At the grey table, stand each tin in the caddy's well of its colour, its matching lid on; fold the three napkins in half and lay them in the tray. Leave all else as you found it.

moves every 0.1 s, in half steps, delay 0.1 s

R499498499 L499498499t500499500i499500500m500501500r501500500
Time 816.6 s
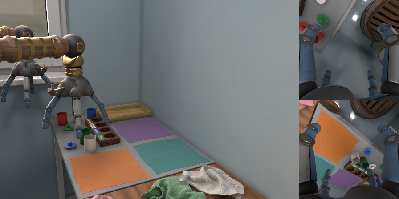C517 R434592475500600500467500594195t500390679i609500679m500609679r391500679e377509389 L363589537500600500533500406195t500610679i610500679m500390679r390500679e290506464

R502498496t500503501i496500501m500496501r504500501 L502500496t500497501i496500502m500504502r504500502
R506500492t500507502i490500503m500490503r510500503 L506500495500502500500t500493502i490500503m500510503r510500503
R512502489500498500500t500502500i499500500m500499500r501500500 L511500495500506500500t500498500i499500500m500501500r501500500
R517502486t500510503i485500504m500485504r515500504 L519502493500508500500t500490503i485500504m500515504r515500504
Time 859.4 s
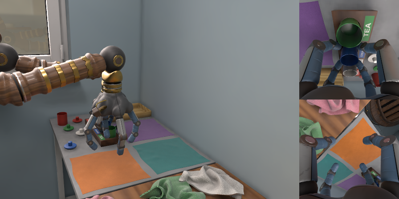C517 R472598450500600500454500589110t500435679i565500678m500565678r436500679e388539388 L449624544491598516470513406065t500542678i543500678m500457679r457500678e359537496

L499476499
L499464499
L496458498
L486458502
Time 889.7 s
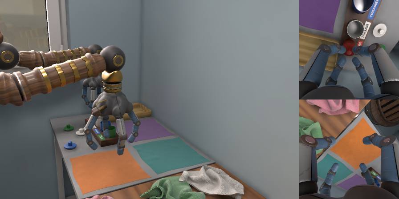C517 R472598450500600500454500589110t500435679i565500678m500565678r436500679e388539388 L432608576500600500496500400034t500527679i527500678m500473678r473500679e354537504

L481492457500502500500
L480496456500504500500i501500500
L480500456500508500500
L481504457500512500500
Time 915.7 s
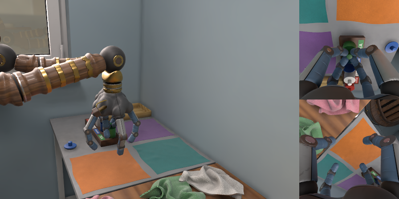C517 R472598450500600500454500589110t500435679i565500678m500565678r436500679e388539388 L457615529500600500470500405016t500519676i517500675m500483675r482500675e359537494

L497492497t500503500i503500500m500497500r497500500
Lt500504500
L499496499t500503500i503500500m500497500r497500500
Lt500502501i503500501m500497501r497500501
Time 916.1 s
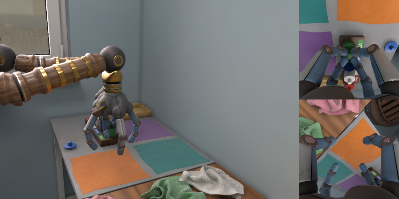C517 R472598450500600500454500589110t500435679i565500678m500565678r436500679e388539388 L457614528500600500470500405021t500522676i519500675m500481675r480500675e358537494

Lt500503502i505500502m500495502r496500502
L497496500t500504502i506500503m500494503r495500503
L497486500m500495502r495500502
L497478497t500503501i503500502m500496502
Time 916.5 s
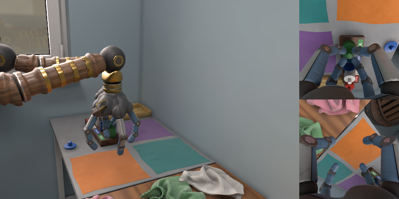C517 R472598450500600500454500589110t500435679i565500678m500565678r436500679e388539388 L457613529500600500470500405030t500525678i525500677m500476677r475500678e358537494

L494474497i502500501r498500501
L489474494
L472482485
L457488477
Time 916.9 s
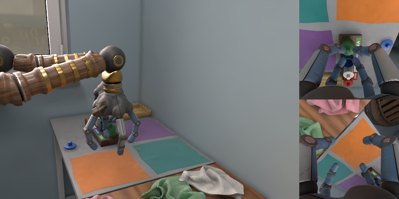C517 R472598450500600500454500589110t500435679i565500678m500565678r436500679e388539388 L454608527500600500470500405035t500527679i527500679m500473679r473500679e355539493

L451496474
L453500476
L453504476
L453506476
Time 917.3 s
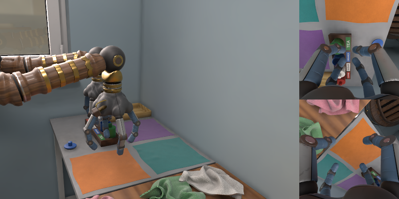C517 R472598450500600500454500589110t500435679i565500678m500565678r436500679e388539388 L444608522500600500470500405035t500527679i527500679m500473679r472500679e344542489

L451508477
L451510477
L453512479
L453512479
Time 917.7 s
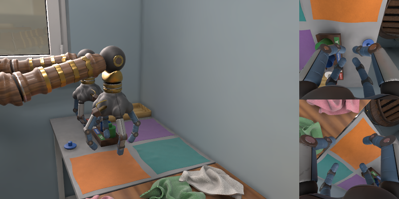C517 R472598450500600500454500589110t500435679i565500678m500565678r436500679e388539388 L433610517500600500470500405035t500527679i527500679m500473679r472500679e333543486

L454514480
L457518480
L461518482
L462518483
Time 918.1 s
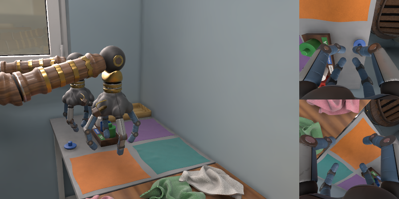C517 R472598450500600500454500589110t500435679i565500678m500565678r436500679e388539388 L424614513500600500470500405035t500527679i527500679m500473679r472500679e323544483

L465524483
L468530486
L472536488
L479542489m500501500r501500500
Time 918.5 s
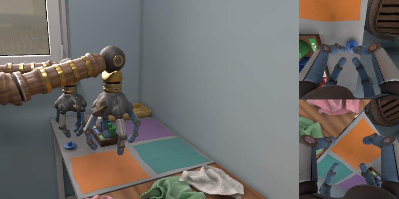C517 R472598450500600500454500589110t500435679i565500678m500565678r436500679e388539388 L417620511500600500470500405035t500527679i527500679m500473679r472500679e318544482

L489542494m501500500
L494538497
L497528500
L499518499
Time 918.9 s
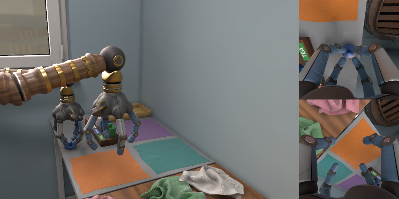C517 R472598450500600500454500589110t500435679i565500678m500565678r436500679e388539388 L415629510500600500470500405035t500528679i527500679m500473679r473500679e316544481

L499508499
hold
hold
Lt500499499i499500499m499502499r502500499
Lt500495498i492500497m499508497r508500497
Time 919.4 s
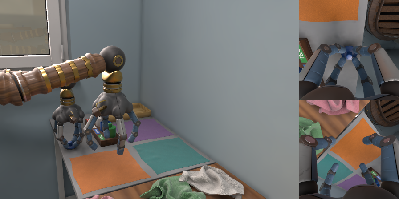C517 R472598450500600500454500589110t500435679i565500678m500565678r436500679e388539388 L415631509500600500470500405034t500527678i527500678m500474679r474500679e316544481

Lt500490496i485500493m500515493r515500493
Lt500488494i482500490m500518490r518500490
Lt500503502i504500502m500496502r496500502
Li509500506m500489506r490499506
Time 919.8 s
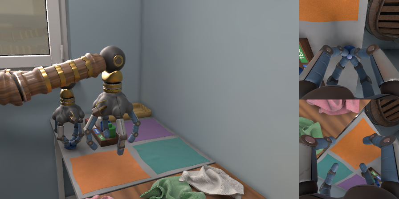C517 R472598450500600500454500589110t500435679i565500678m500565678r436500679e388539388 L415631510500600500470500405015t500519675i517500674m500484674r483501674e316544481

Lt500503502i503500502m500497502r498499502
Lt500493497i490500495m500510495r510500495
Lt500487494i481500490m500519490r519500490
Lt500503501i504500502m500495502r496500502
